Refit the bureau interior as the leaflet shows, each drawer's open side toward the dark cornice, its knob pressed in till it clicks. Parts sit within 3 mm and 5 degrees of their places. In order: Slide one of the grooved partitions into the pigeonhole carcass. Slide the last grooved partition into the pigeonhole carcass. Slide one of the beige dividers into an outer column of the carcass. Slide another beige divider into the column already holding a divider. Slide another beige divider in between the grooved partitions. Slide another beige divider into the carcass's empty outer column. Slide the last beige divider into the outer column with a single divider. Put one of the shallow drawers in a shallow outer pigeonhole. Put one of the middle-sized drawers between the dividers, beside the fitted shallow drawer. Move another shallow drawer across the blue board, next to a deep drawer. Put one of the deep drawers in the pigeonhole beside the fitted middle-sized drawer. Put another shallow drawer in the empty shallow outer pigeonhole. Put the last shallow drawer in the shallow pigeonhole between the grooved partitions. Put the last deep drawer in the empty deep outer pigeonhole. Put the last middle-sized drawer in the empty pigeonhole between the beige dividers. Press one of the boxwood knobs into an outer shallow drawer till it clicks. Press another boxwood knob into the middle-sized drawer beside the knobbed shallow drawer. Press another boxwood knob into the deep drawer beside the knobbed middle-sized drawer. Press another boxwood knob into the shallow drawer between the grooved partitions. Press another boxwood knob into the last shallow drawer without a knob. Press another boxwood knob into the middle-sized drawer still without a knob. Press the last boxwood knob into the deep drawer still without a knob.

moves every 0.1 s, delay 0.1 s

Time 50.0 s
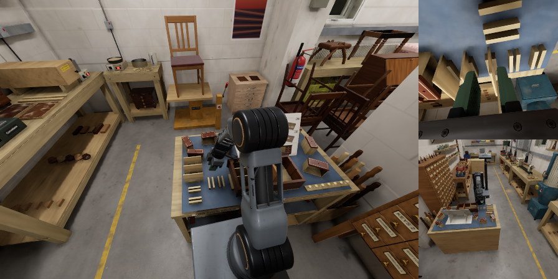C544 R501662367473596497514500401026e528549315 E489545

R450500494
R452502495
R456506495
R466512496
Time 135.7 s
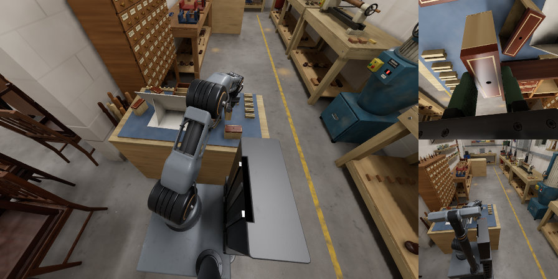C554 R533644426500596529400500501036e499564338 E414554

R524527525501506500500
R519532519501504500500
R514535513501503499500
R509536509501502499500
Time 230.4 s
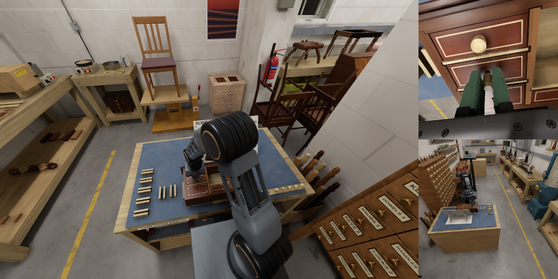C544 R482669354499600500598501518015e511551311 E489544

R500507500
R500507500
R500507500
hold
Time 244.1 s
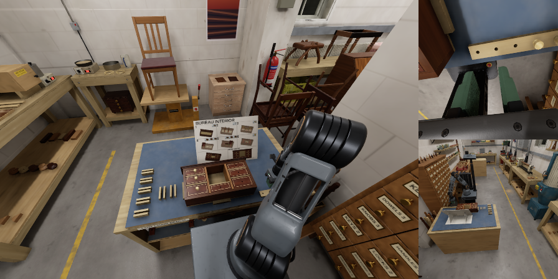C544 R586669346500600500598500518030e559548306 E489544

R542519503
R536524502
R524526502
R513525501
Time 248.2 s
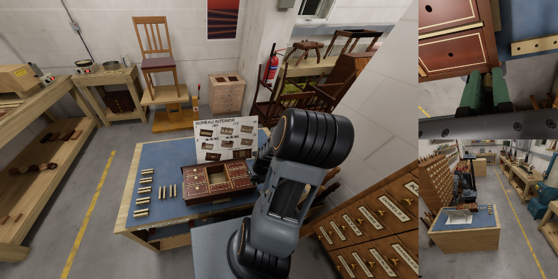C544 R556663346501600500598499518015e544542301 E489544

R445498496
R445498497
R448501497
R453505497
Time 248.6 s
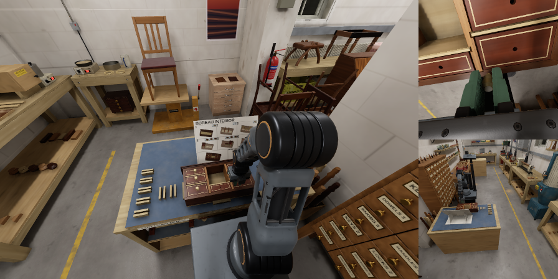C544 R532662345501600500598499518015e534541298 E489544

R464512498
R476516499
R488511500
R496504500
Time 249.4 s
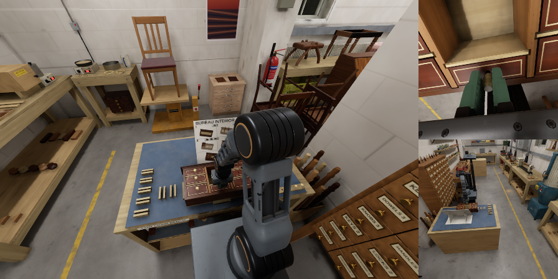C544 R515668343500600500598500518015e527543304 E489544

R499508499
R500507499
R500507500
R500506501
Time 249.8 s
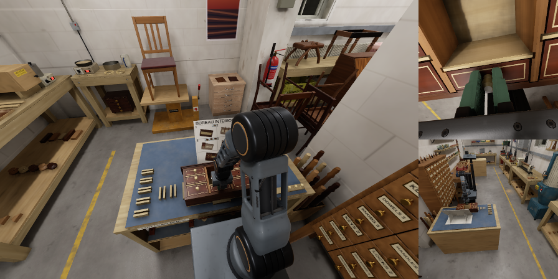C544 R515671343500600500598500518015e526545306 E489544

R500505500
hold
R500500500
R501496500
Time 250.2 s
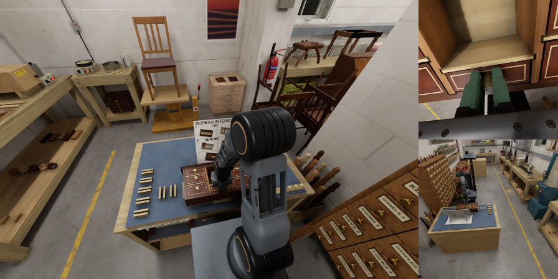C544 R515671343500600500598500518015e526545307 E489544

R501495500
hold
R500499500
hold
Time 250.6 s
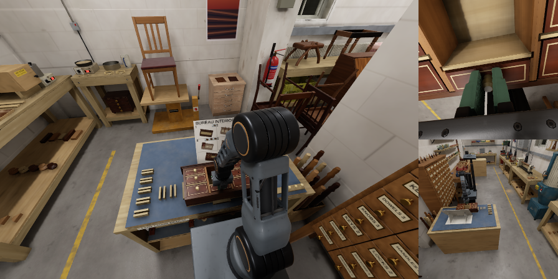C544 R515670343500600500598500518015e526544305 E489544

hold
R500502500
R500504500500500500515
R500503500500500500512
hold
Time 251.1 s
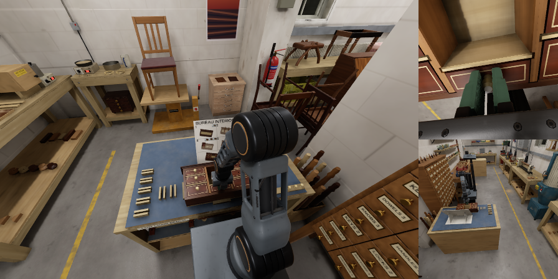C544 R515671343500600500598500518015e526545306 E489544

hold
hold
hold
R500498500
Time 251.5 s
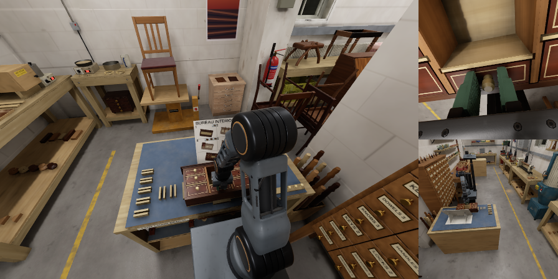C544 R515671343500600500598500518027e526545306 E489544

R502487500
R508476501
R525478501500500500503
R542489502
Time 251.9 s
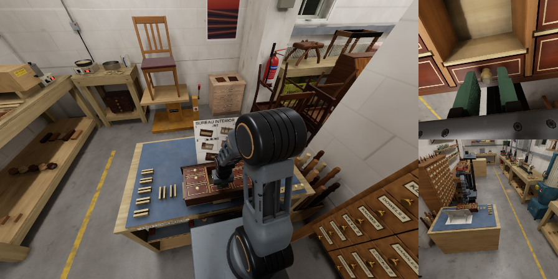C544 R517665343500600500598500518027e528542301 E489544

R551498503
R552504503
R552506503
R552507503
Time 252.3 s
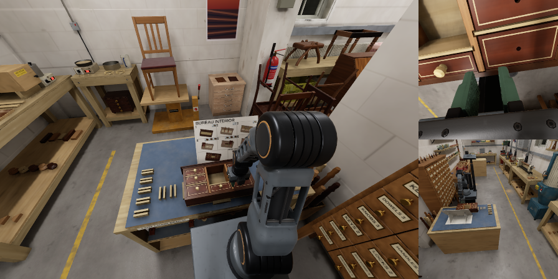C544 R537663344499600500598501518030e536541299 E489544

R552507503
R552507503
R552507503
R553507503
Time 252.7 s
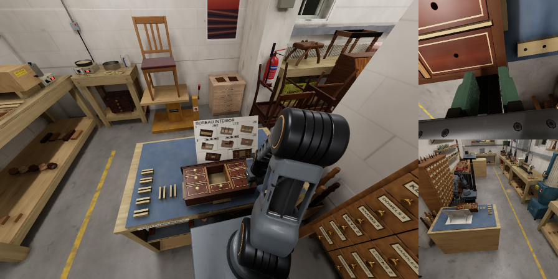C544 R560666346499600500598501518030e546543303 E489544

R553507504
R552507504
R552508503
R552509503
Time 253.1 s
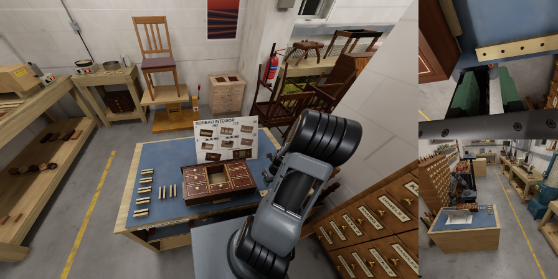C544 R583669347500600500598500518030e558548307 E489544

R550510503
R548512503
R545516503
R540520503
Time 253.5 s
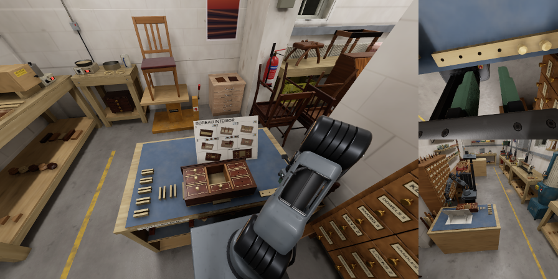C544 R607674348500600500598500518030e573557311 E489544

R528523502
R516523501
R507515501
hold
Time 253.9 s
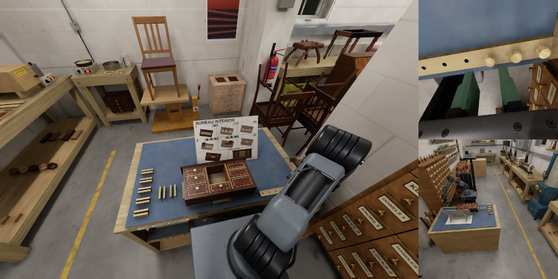C544 R617682349500600500598500518030e579564313 E489544

R500501500
hold
R499502501
R499509503
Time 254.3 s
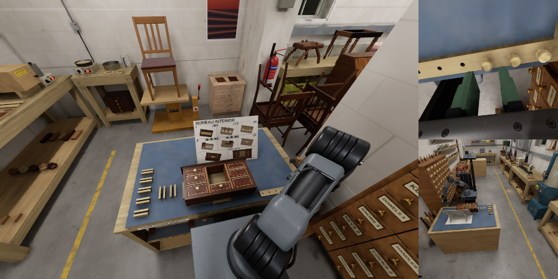C544 R618683349500600500598500518030e580565314 E489544

R499517506
R499519505
R499516502
R500509500
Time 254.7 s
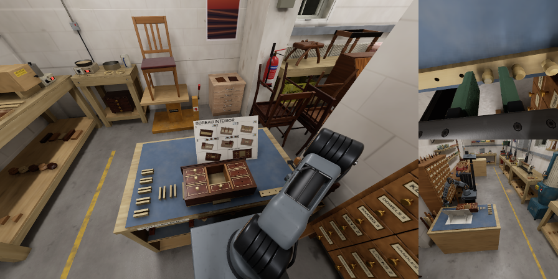C544 R617690351500600500598500518030e582570317 E489544

hold
hold
R500499500500500500470
hold
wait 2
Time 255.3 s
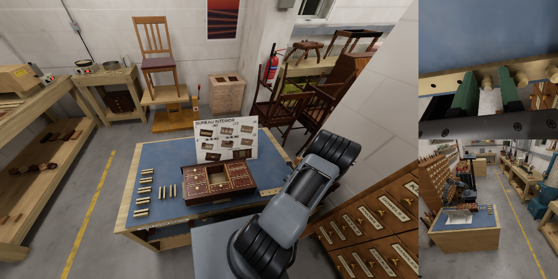C544 R617691351501600500598500518030e583571317 E489544

hold
hold
hold
hold
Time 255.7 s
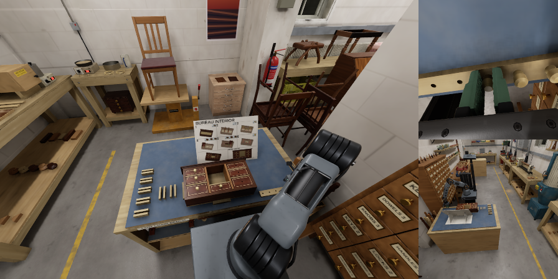C544 R617691351500600500598500518015e582571317 E489544

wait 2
R497486500
R493471502
R481464507
R468467511
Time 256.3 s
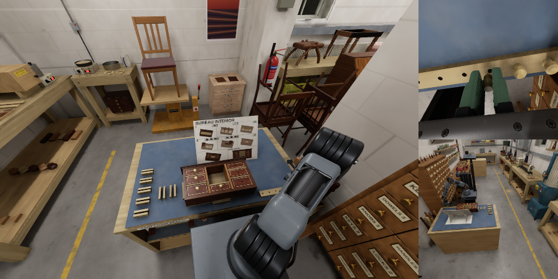C544 R616685351501600500598499518015e580566315 E489544

R459473514
R455478516
R453484517
R451488517
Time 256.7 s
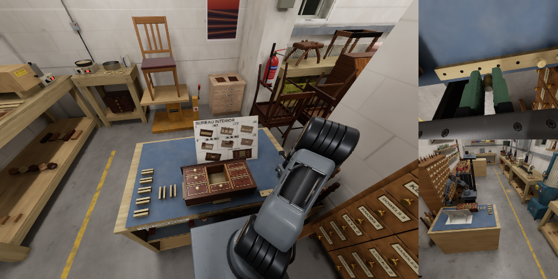C544 R599673357501600500598499518015e567556314 E489544

R450489518
R451490518
R451492518
R450492518
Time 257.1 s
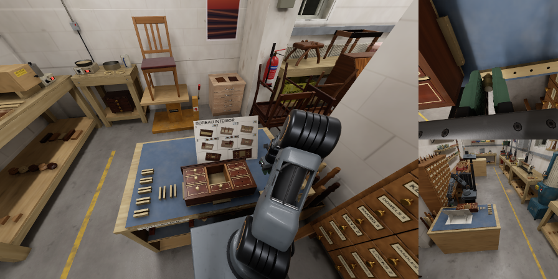C544 R578668365501600500598499518015e555552315 E489544

R450491518
R451492518
R454495518
R457500516
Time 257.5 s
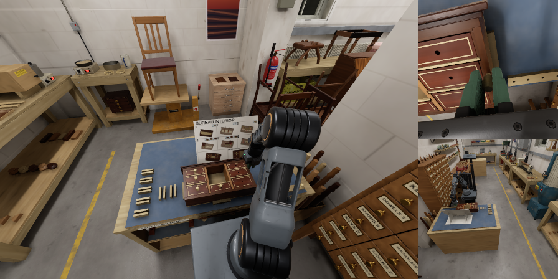C544 R556664372501600500598499518015e545551316 E489544

R467508512
R478513508
R490510505
R497504502
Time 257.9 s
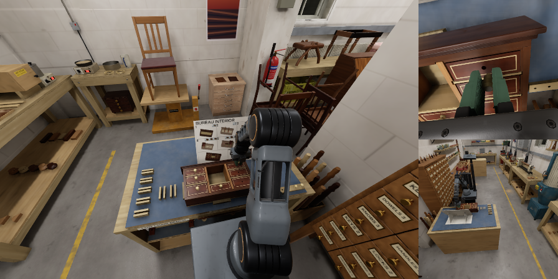C544 R542666377500600500598500518015e538553320 E489544

hold
hold
R500503499
R500506498
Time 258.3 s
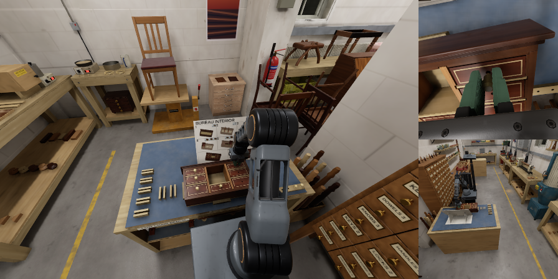C544 R541668378500600500598500518015e538554321 E489544

R500508499
R500507500
R500507500
R500506500
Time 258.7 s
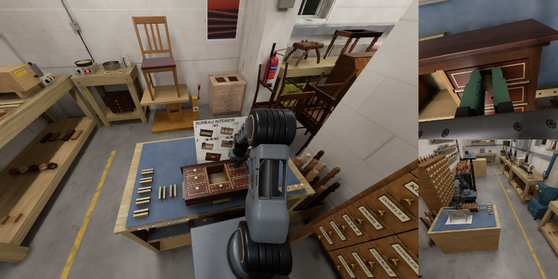C544 R541670377500600500598500518015e538555323 E489544

R500505500
R500504500
R500500500
R499496500
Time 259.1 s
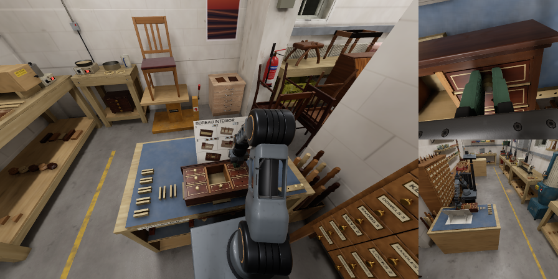C544 R541671378500600500598500518015e538555323 E489544

R499495500
R500496500
hold
hold
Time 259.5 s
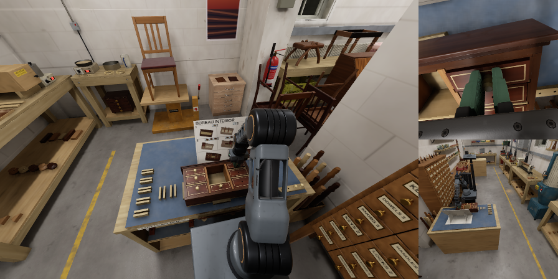C544 R540670377500600500598500518015e538555322 E489544

R500500500
hold
R500502500
R500504500500500500514
R500504500500500500512
hold
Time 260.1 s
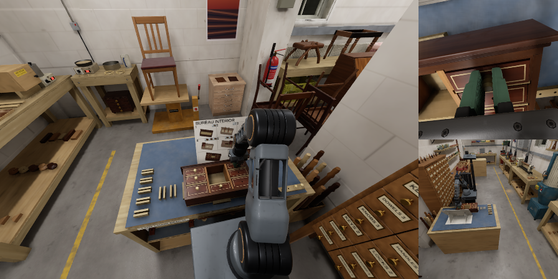C544 R540671378500600500598500518015e538555323 E489544

hold
R500497500
R502486499
R508476498
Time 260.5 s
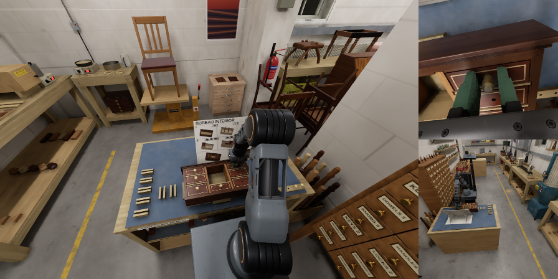C544 R540671378500600500598500518027e538555323 E489544

R524480493
R539491488
R547501485
R548506485500500500503
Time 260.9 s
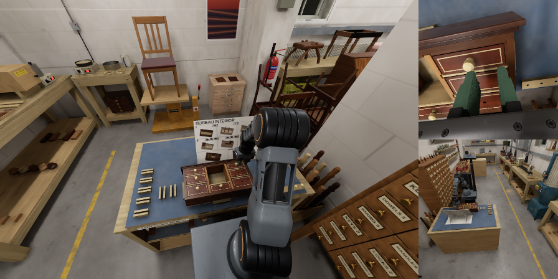C544 R550663375500600500598500518027e542551317 E489544

R548509485
R548509485
R548509485
R548510485
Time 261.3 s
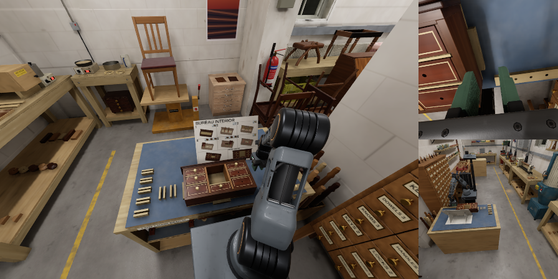C544 R571666368500600500598500518030e552552316 E489544

R548510485
R549510485
R548509486
R548509486
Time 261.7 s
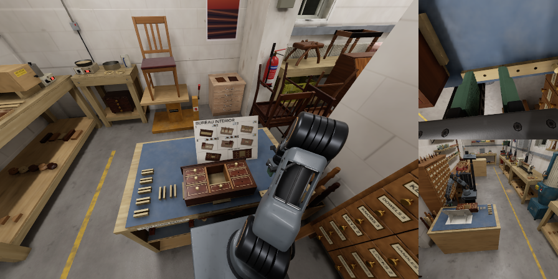C544 R592670361500600500598500518030e563555315 E489544

R548510485
R548511486
R545513487
R540516488
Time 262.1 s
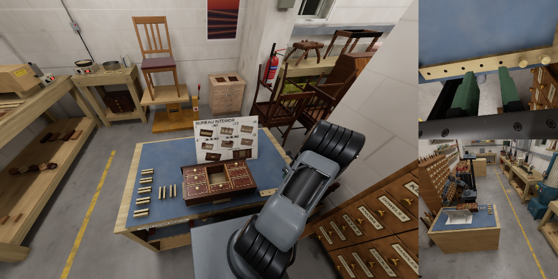C544 R613675355500600500598500518030e575561314 E489544

R529519491
R518519495
R508512498
hold
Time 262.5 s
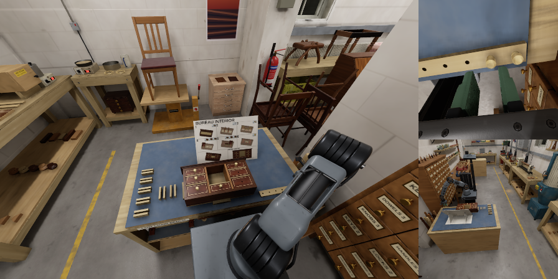C544 R627682351500600500598500518030e584569313 E489544

R500500500
hold
R500502501
R500509504
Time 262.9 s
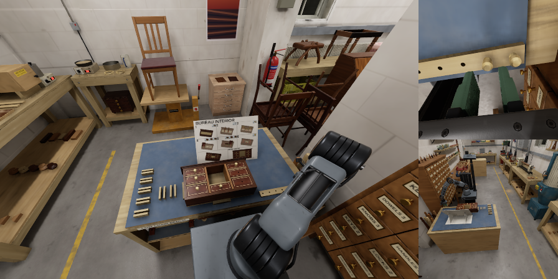C544 R627683351500600500598500518030e584569314 E489544

R499517506
R499519505
R500515502
R500508501
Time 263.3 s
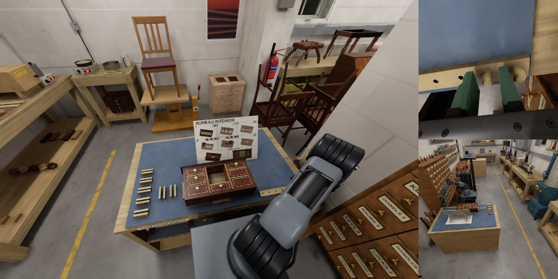C544 R627690352500600500598500518030e586574316 E489544

hold
hold
R500500499500500500470
hold
R500500500
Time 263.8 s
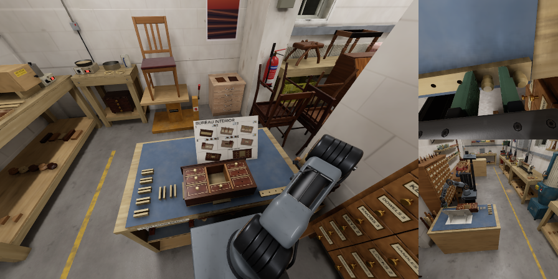C544 R627691352500600500598500518030e587575317 E489544

hold
hold
hold
hold
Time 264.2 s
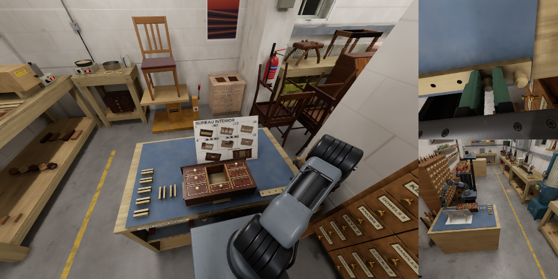C544 R627691352500600500598500518015e587575317 E489544

hold
R496485501
R490471502
R475467504
R461471505
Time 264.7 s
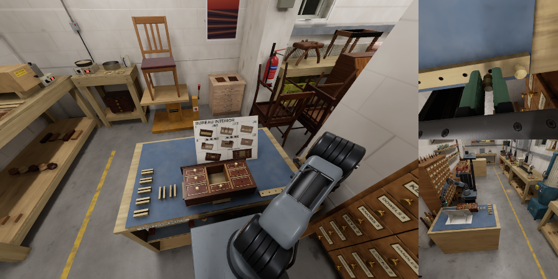C544 R625685353501600500598499518015e584570315 E489544

R453477507
R449482508
R448486508
R447488508
